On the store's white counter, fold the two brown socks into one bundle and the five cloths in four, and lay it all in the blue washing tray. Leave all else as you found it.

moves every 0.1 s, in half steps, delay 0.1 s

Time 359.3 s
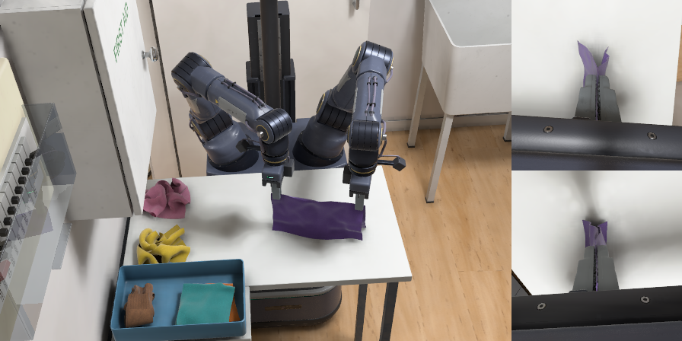C540 R502784560500600500526500597002e450724619 L554784547500600500475500403002e570724625

R482478489500520500500 L471478455498518500500
R482482491500516500500 L473480463500516500500
R486484492500512500500 L477484471500514500500
R492490496500508500500 L487492484
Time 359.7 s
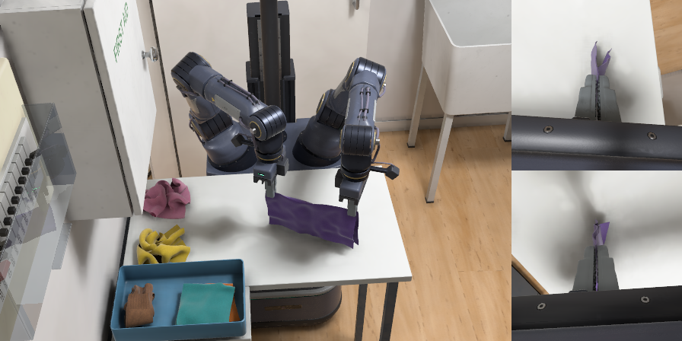C540 R499780558500600500538500593002e450724619 L549779537500600500463500407002e564730615

hold
hold
hold
L500498502500502500500
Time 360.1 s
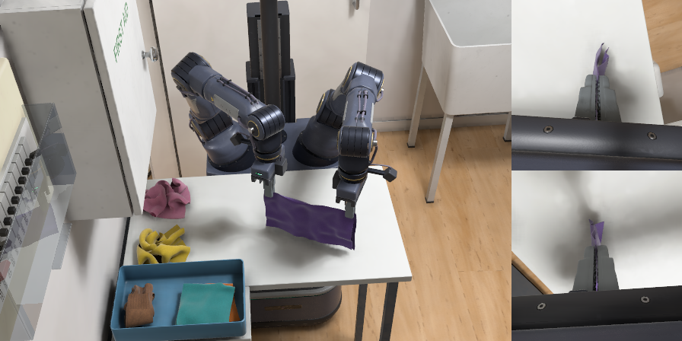C540 R498779557500600500540500592002e450724619 L548779536500600500461500408002e562732612

hold
R500500502
hold
R500500502
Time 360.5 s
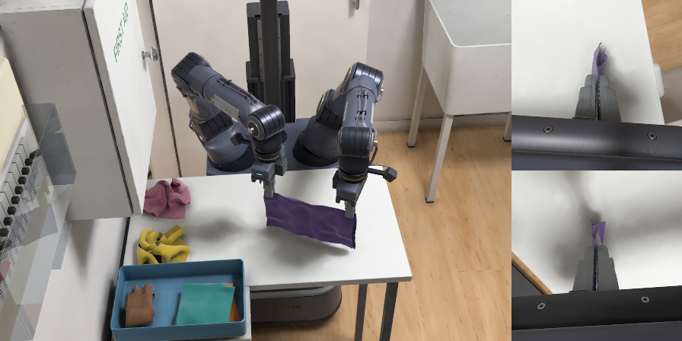C540 R498779557500600500540500592002e450724619 L548779536500600500460500408002e562732612

hold
hold
hold
hold
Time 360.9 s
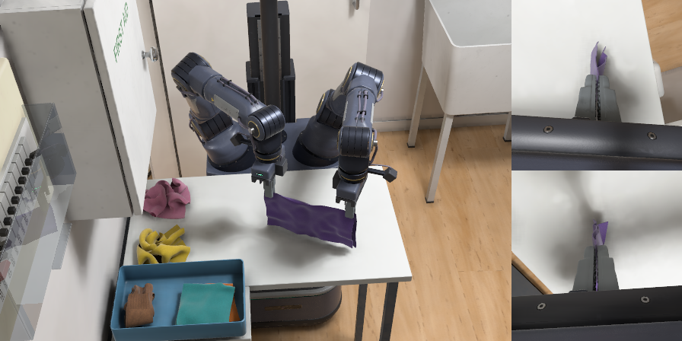C540 R498779557500600500540500592002e450724619 L548779536500600500460500408002e562732612

hold
hold
hold
R502510508494500502500 L504508508494500502500
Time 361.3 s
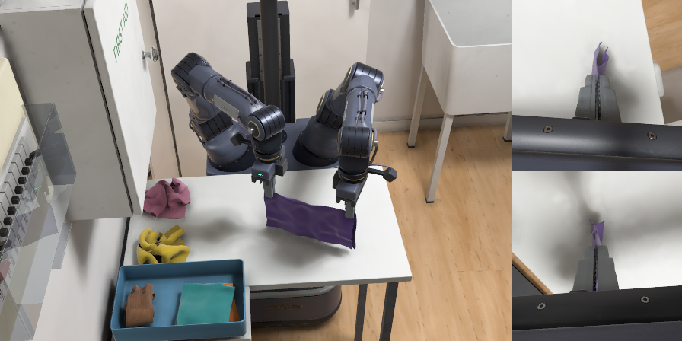C540 R498779557500600500540500592002e450724619 L548779536500600500460500408002e562732612

R503520516490500504500 L506520514490500504500
R505524522486500506500 L509524520486500506500
R507528522486500506500 L509526520486500508500
R509528524486502506500 L509528522486500508500
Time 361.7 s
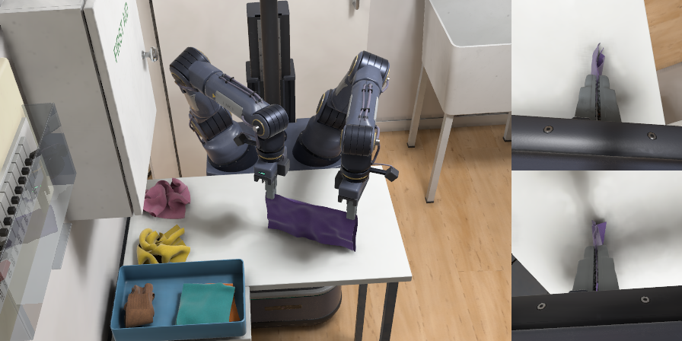C540 R499784560497600492540508591002e449722623 L549783539497600492460492409002e567728618

R511528526486502508500 L511528526486500508500
R511526530484500507500 L511526530484500507500
R513526532484500507500 L513524532484500507500
R513524532484500505500 L513526534484500505500
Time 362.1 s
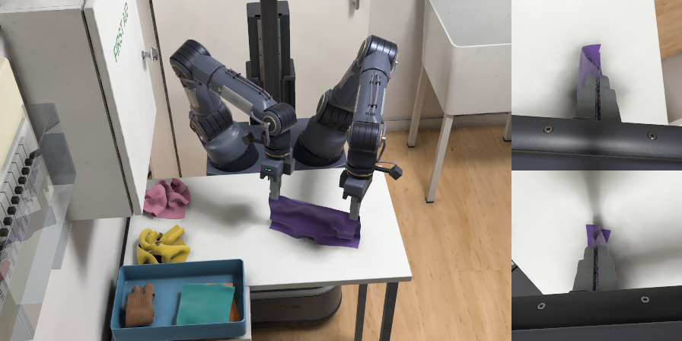C540 R502790566492598481539520590002e449719628 L552790544491598481461479410002e573723629

R513526532484500505500 L513526534484500505500
R513526532484500507500 L511526532484500507500
R511526530484500507500 L511526530484500507500
R511526530484500507500 L511526530484500507500
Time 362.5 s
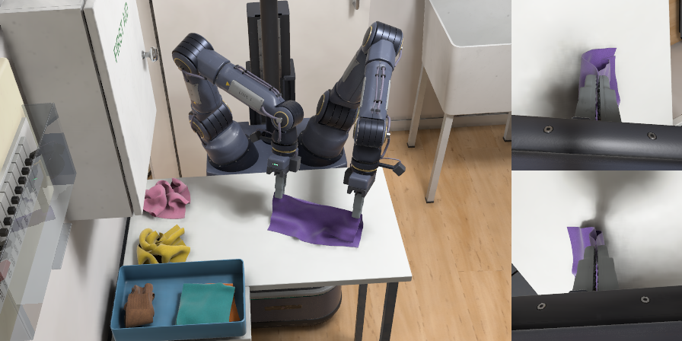C540 R505796572487594470538533586002e450717632 L554796551487594470463467413002e578719641

R511526530484500507500 L511524530484500507500
R511526528484500507500 L511524528484500505500
R511524526486500506500 L511524526486500506500
R509522524486500506500 L509522524486500506500
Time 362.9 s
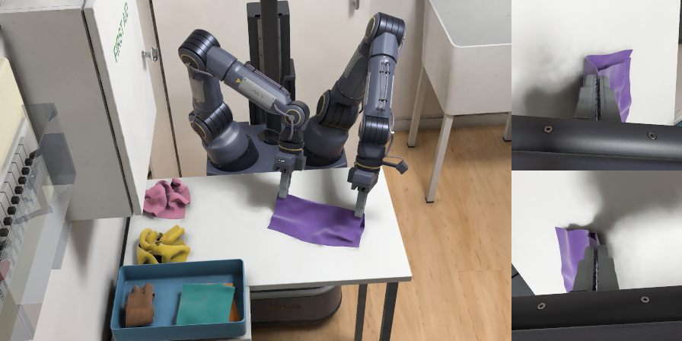C540 R507802578482589459536545582002e454716635 L557802557482589459464455418002e581717650

R507520522488500506500 L507518524488500506500
R507518522488500506500 L507518524488500506500
R507516522490500504500 L507516520490500504500
R507514520490500504500 L507514518490500504500
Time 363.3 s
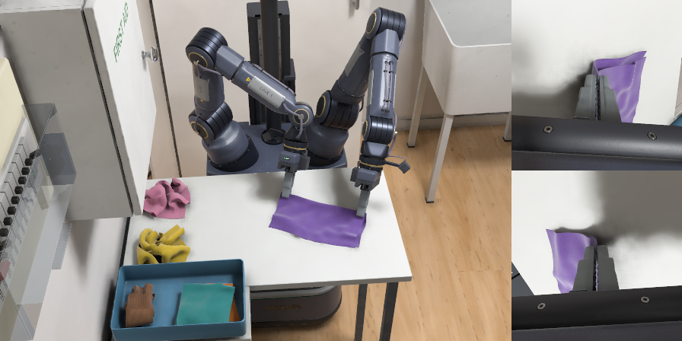C540 R509806583479584451534554577002e459716636 L559806561479584451467446422002e583717656

R504512514492500504500 L504510514492500504500
R502506508 L502506510
hold
hold
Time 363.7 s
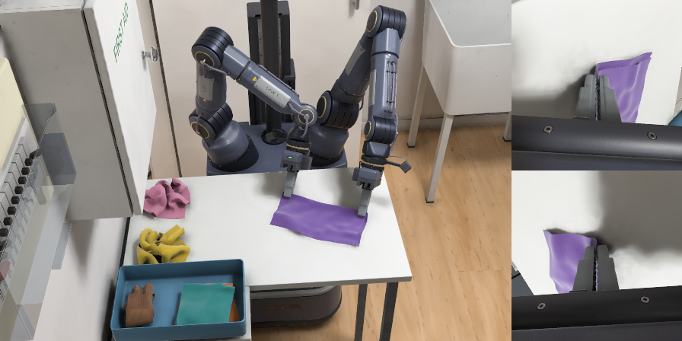C540 R510808585477582447533558575002e463716637 L560808564477582447468442425002e583717659

hold
R498498502500500500510 L500498502500500500510
R498498504500500500505 L500498502500500500505
R500498504500500500509 L500496502498500500509
R500498504 L498496504
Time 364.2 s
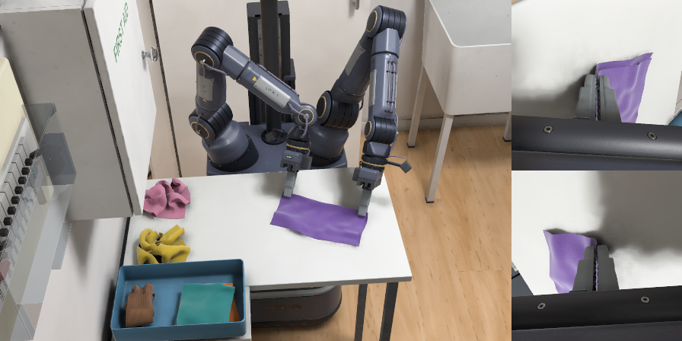C540 R510808585477582448533557575002e463716637 L560808564477582447468443425009e584717659

R500498504498500500514 L498496504500500500504
R500496504 L500496504
R500494506500500500500 L502494506
R502488512502500498500 L504490512502500498500
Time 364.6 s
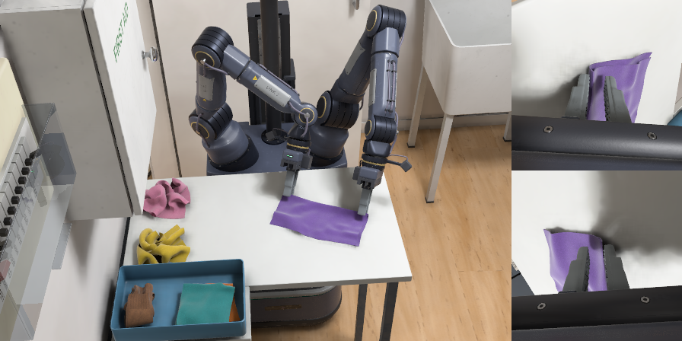C540 R511808586477582447533558575016e463716637 L560808564477582447468442425016e583716660

R503482518504500498500 L505482516
R505476522504500498500 L509474520504500498500
R505474524504500498504 L511474522506500498504
R505476522506500498500 L509476520506500498500
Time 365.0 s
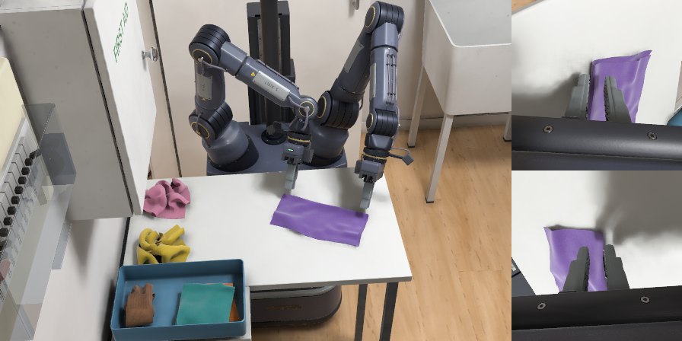C540 R512804590478583449534555576016e461715639 L562804568478583449467445423016e583716664

R501484516504500498500 L506482514
R500492508
hold
hold
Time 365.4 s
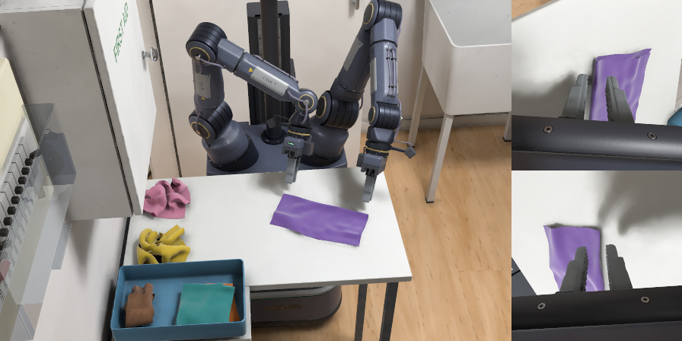C540 R512801592479585451534553577020e459714641 L564801570478584451467447422020e582716668

hold
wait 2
R496496492506492502500 L496496502506494502500
R493492482512482504504 L492494504510486506500
R491490476516476505500 L488492504514480508500
